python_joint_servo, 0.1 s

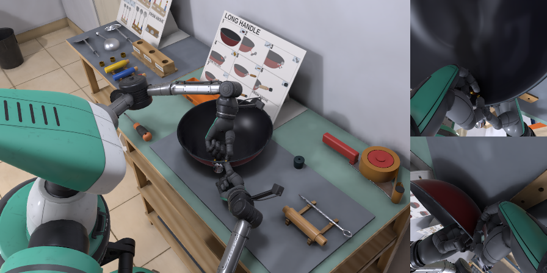R joints 69 14 -61 88 101 -51 112, 485 219 84, -31 91 28, 14 33 -93, 0, tips 19 36 106, 21 54 108, 6 45 63, -10 43 56, -22 42 51. L joints 80 67 -54 99 117 -100 133, 486 220 85, -10 -92 -38, 35 -39 85, 4, tips 19 -34 106, 19 -61 109, 6 -44 67, -10 -41 59, -22 -42 53. Torso joints 108. Base. Camera 424 -585 952, 1 73 -68, 99 -9 -8
right.servo_j([1.200, 0.238, -1.060, 1.542, 1.755, -0.897, 1.961])
right.gripper.move(0.000)
right.move_thumb(0.019, 0.036, 0.106)
right.move_index(0.021, 0.054, 0.108)
right.move_middle(0.006, 0.045, 0.063)
right.move_ring(-0.010, 0.043, 0.056)
right.move_little(-0.022, 0.042, 0.051)
left.servo_j([1.397, 1.174, -0.936, 1.730, 2.041, -1.753, 2.319])
left.gripper.move(0.004)
left.move_thumb(0.019, -0.034, 0.106)
left.move_index(0.019, -0.061, 0.109)
left.move_middle(0.006, -0.044, 0.067)
left.move_ring(-0.010, -0.041, 0.059)
left.move_little(-0.022, -0.042, 0.053)
torso.move(0.108)
base.move(0.000, 0.000, 0.000)

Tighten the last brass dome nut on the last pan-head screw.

right.servo_j([1.201, 0.238, -1.061, 1.544, 1.754, -0.897, 1.963])
right.move_thumb(0.021, 0.044, 0.102)
right.move_index(0.021, 0.047, 0.104)
right.move_little(-0.021, 0.042, 0.051)
left.servo_j([1.424, 1.109, -0.956, 1.643, 2.091, -1.856, 2.449])
left.move_thumb(0.019, -0.033, 0.106)
left.move_index(0.019, -0.061, 0.108)
left.move_middle(0.006, -0.044, 0.072)
left.move_ring(-0.010, -0.039, 0.062)
left.move_little(-0.022, -0.041, 0.056)
